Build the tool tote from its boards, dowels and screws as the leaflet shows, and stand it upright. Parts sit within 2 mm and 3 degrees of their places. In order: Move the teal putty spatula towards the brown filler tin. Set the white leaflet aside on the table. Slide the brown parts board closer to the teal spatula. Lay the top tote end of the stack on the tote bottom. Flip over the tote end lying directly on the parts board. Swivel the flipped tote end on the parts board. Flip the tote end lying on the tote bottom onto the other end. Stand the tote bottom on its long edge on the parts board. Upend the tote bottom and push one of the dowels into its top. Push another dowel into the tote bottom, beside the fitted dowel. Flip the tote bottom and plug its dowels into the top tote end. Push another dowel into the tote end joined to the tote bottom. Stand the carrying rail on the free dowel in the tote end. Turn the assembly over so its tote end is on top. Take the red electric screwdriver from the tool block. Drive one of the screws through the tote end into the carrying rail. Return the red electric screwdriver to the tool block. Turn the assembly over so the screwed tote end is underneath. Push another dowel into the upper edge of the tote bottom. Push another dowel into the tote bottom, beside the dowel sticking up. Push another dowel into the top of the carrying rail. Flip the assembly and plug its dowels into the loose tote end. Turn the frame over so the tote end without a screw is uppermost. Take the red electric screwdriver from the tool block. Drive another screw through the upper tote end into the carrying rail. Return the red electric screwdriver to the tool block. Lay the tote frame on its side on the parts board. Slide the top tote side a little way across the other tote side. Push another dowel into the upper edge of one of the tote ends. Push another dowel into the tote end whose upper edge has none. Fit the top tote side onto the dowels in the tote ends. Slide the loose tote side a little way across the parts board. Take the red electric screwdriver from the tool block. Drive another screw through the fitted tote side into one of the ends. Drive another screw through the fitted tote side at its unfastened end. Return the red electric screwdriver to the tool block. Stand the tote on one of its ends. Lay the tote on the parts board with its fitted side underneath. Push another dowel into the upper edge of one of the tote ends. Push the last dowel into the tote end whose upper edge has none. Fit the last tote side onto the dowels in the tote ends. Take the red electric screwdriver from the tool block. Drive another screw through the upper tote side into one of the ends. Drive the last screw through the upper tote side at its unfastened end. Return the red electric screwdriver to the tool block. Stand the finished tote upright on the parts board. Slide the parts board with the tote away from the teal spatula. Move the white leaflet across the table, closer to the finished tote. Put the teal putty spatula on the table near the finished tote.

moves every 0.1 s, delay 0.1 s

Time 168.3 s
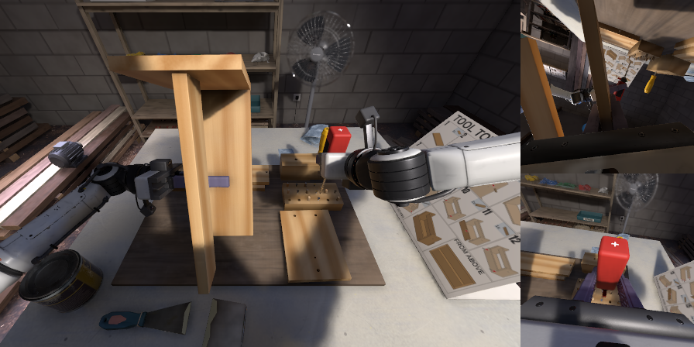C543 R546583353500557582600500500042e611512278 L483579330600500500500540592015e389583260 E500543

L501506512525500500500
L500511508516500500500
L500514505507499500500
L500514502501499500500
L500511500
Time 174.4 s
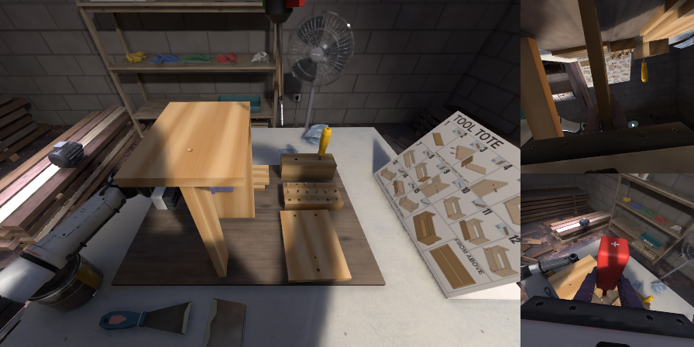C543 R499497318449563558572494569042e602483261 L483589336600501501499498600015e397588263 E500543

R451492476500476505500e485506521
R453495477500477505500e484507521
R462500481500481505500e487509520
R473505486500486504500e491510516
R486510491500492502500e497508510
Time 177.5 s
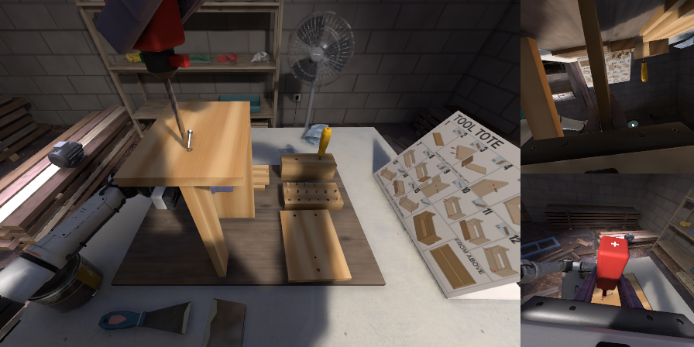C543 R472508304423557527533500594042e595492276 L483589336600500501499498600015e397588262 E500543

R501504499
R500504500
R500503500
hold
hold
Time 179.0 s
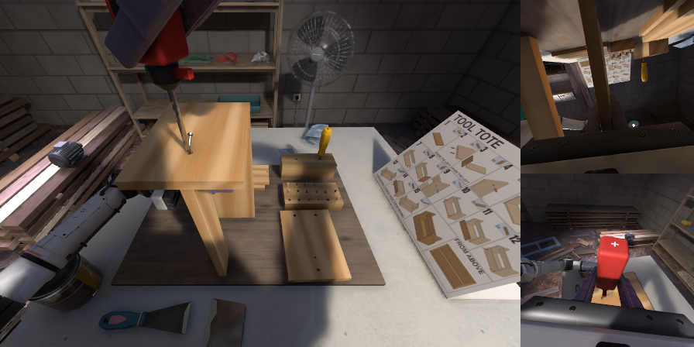C543 R472510304423558527533501594042e596493277 L483589336600501501499498600015e397588263 E500543

hold
hold
hold
hold
hold
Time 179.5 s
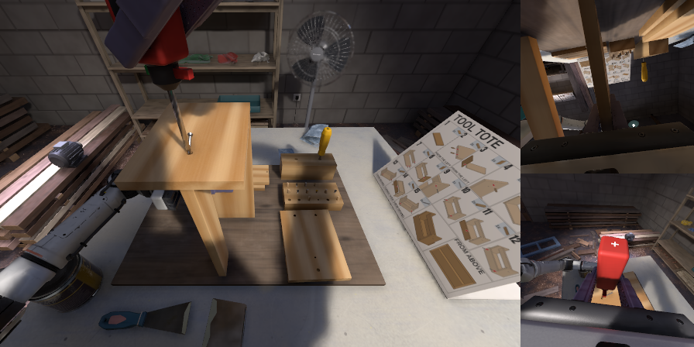C543 R472510304423558527533501594042e596493277 L483589336600501501499498600015e397588263 E500543

hold
hold
hold
hold
hold
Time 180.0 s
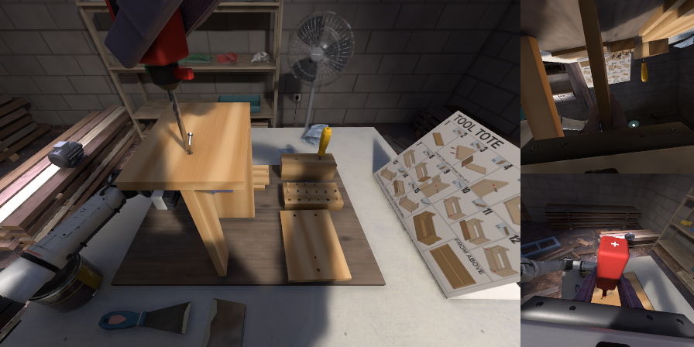C543 R472510304423558527533501594042e596493277 L483589336600501501499497600015e397588263 E500543

hold
hold
hold
hold
hold
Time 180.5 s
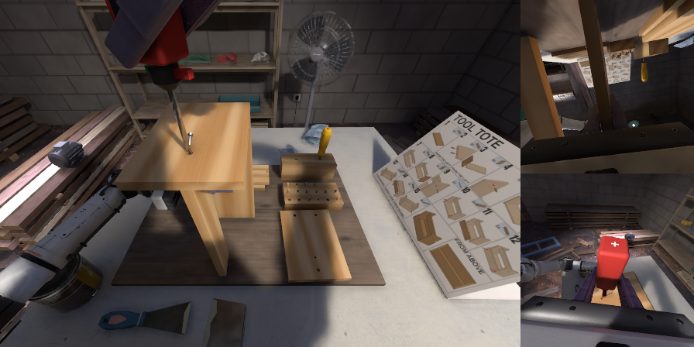C543 R472510304423558527533501594042e596493277 L483589336600501501499497600015e397588263 E500543

hold
hold
hold
hold
hold
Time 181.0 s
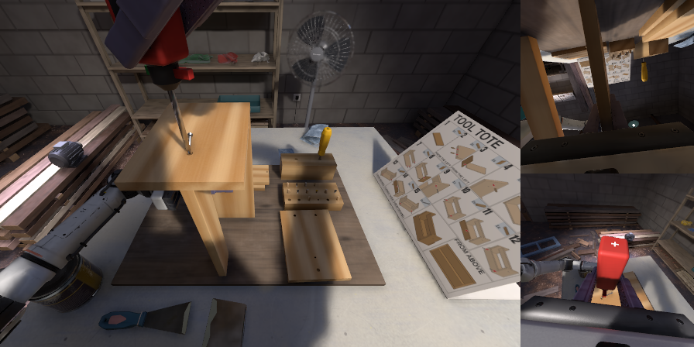C543 R472510304423558527533501594042e596493277 L483589336600501501499497600015e397588263 E500543

hold
hold
hold
hold
hold
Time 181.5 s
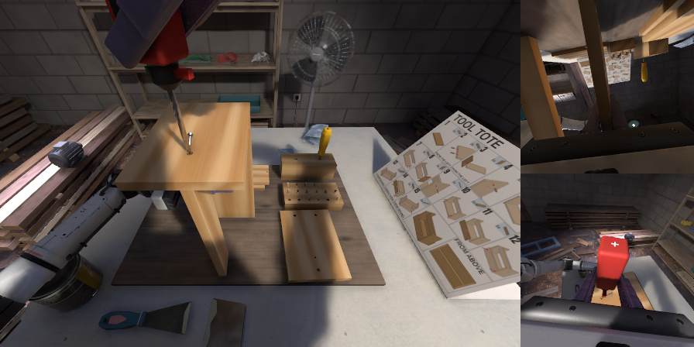C543 R472510304423558527533500594042e596493277 L483589336600501501499497600015e397588263 E500543

hold
hold
hold
hold
hold
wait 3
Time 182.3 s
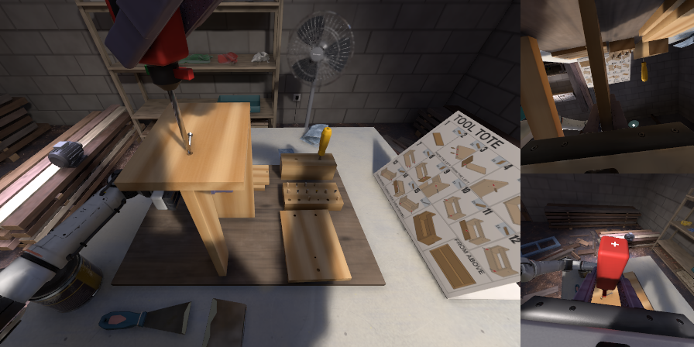C543 R472510304423558527533500594042e596493277 L483589336600501501499497600015e397588263 E500543

hold
hold
hold
hold
hold
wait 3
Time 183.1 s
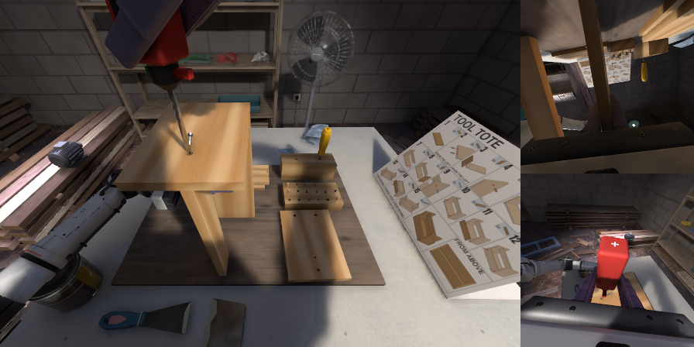C543 R472510304423557527533500594042e596493277 L483589336600501501499497600015e397588263 E500543

R500500499
hold
hold
hold
hold
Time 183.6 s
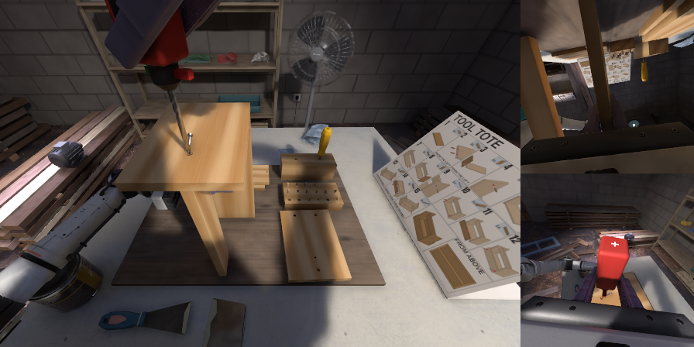C543 R472510304423557527533500594042e596493277 L483589336600501501499497600015e397588263 E500543

hold
hold
R500497500 L500499499
R500494500 L500500499
R500488499 L500504500
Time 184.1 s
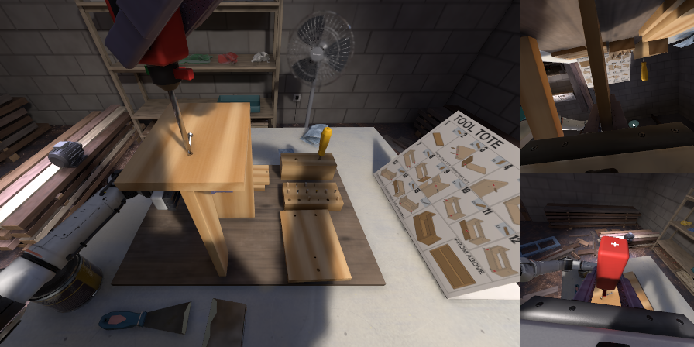C543 R472510304423558527533500594042e596492277 L483589336600501501499497600015e397588262 E500543

R500483499 L500507500
R501480499 L500507499
R503478500 L500506500
R511483501 L500505500
R522492503 L500506499
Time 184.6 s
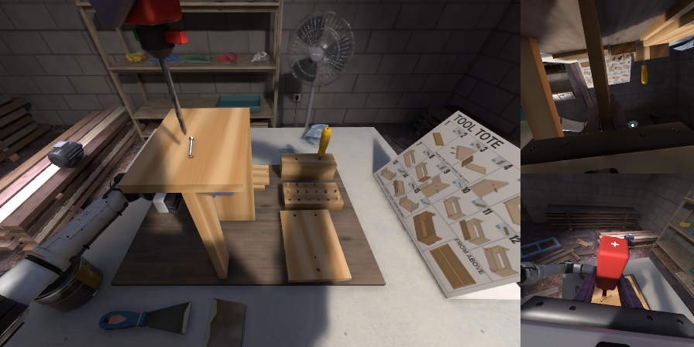C543 R473502304423558527533500594042e594490276 L483593336600500501499500600015e398589262 E500543

R535502506 L500506498
R546512508e537522489 L500507499
R552518509
R555520510500500500500
R556522511
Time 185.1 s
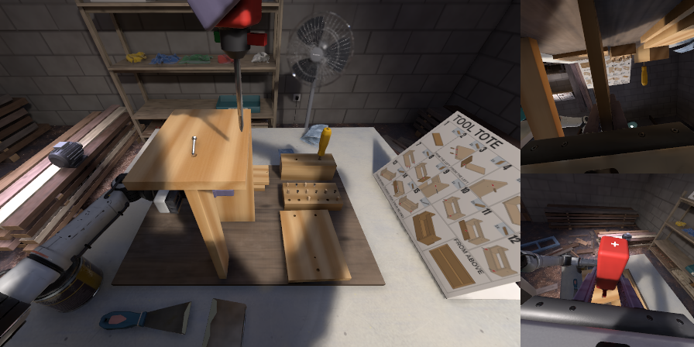C543 R493505308422557528533500594042e610500271 L483593336600501501499500600015e398589263 E500543

R556522510 L499507498
R556522510
R556521510e526527470
R554521509
R550519509
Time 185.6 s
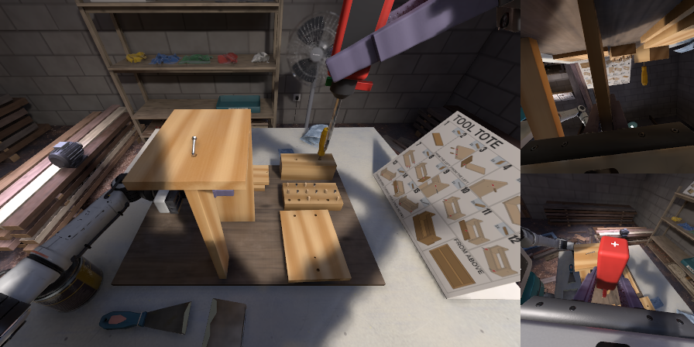C543 R525517314422556528533500594042e628519258 L483593336600501501499500600015e398589263 E500543

R537514507
R523508504
R509503502 L499506498
hold
hold
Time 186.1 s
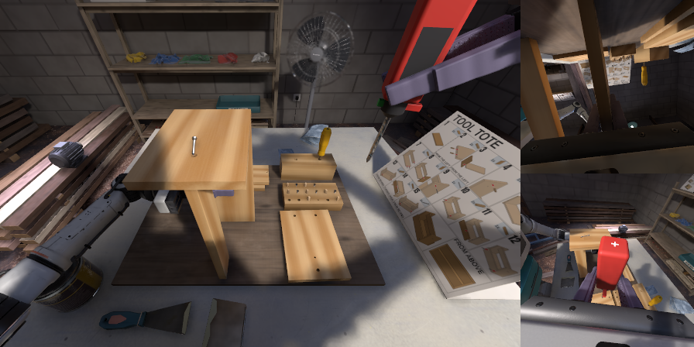C543 R542524317422557528533500594042e634526249 L483593336600501501499500600015e398589263 E500543

R500499500
hold
hold
hold
hold
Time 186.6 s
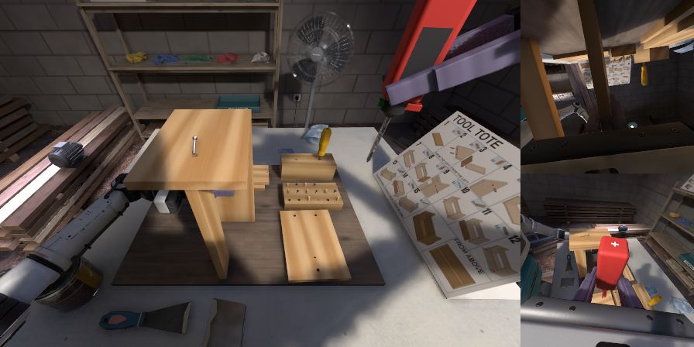C543 R542524317423557528533500594042e634526249 L483593336600501501499500600015e398589263 E500543

hold
hold
hold
hold
hold
hold
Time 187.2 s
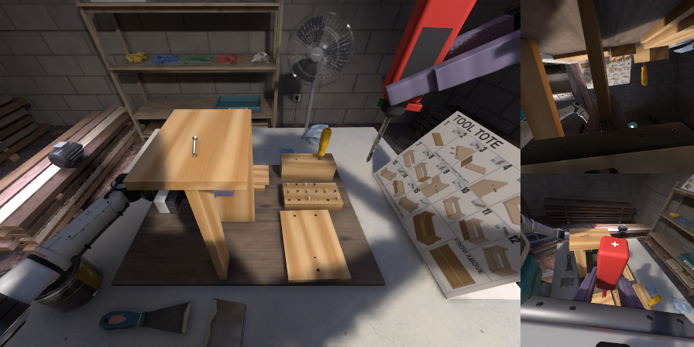C543 R542524317423557528533500594042e634526249 L483593336600501501499500600015e398589263 E500543

L499505498500500499535
L499503498
L499501498
L499500498
L499499499
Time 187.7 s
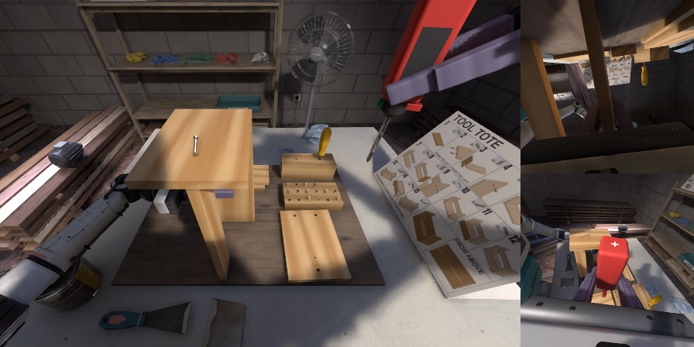C543 R542524317423557528533500594042e634526249 L483593336600501501499500600036e398589263 E500543

L500500500
hold
hold
hold
hold
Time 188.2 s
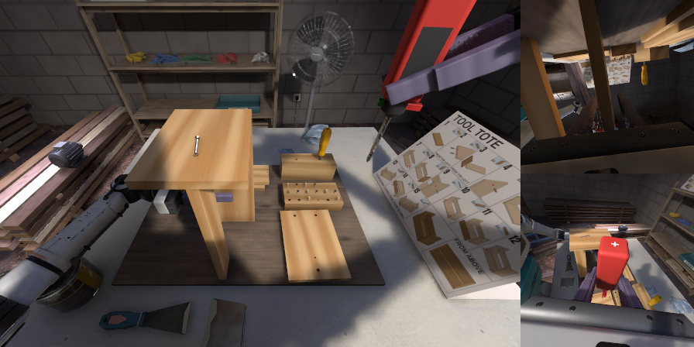C543 R542524317423557528533500594042e634526249 L483593336600500501499500600050e398589262 E500543

hold
L492500500
L481500500
L467500500
L457500500
L452499500
